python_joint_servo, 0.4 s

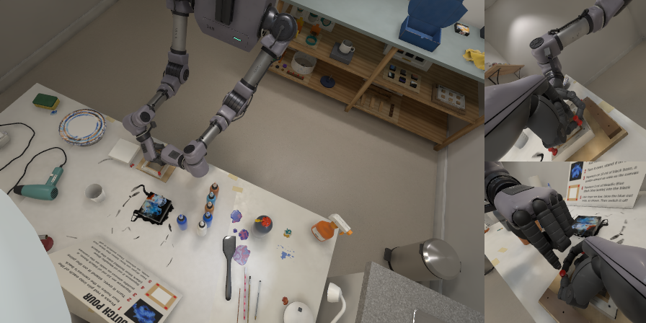R joints 20 -7 77 40 -77 -1, 531 -41 798, -34 64 -69, 93 33 -15, 1, tips 15 34 109, 22 55 110, 5 45 63, -12 43 56, -28 40 51. L joints 35 -12 59 52 -94 -86, 536 -36 840, -6 -42 -90, 13 90 -43, 0, tips 21 -44 80, 20 -47 124, 5 -44 74, -11 -40 66, -27 -38 60. Torso joints 462. Base. Camera 977 361 1914, -47 -7 -88, -40 91 14
right.servo_j([0.348, -0.124, 1.346, 0.692, -1.344, -0.024])
right.gripper.move(0.001)
right.move_thumb(0.015, 0.034, 0.109)
right.move_index(0.022, 0.055, 0.110)
right.move_middle(0.005, 0.045, 0.063)
right.move_ring(-0.012, 0.043, 0.056)
right.move_little(-0.028, 0.040, 0.051)
left.servo_j([0.618, -0.216, 1.037, 0.914, -1.643, -1.504])
left.gripper.move(0.000)
left.move_thumb(0.021, -0.044, 0.080)
left.move_index(0.020, -0.047, 0.124)
left.move_middle(0.005, -0.044, 0.074)
left.move_ring(-0.011, -0.040, 0.066)
left.move_little(-0.027, -0.038, 0.060)
torso.move(0.462)
base.move(0.000, 0.000, 0.000)

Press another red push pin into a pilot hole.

right.servo_j([0.348, -0.124, 1.341, 0.692, -1.338, -0.026])
right.move_thumb(0.017, 0.039, 0.107)
right.move_index(0.021, 0.050, 0.107)
right.move_middle(0.005, 0.045, 0.064)
right.move_ring(-0.012, 0.043, 0.057)
right.move_little(-0.028, 0.040, 0.052)
left.servo_j([0.620, -0.218, 1.027, 0.909, -1.634, -1.509])
left.move_index(0.020, -0.047, 0.125)
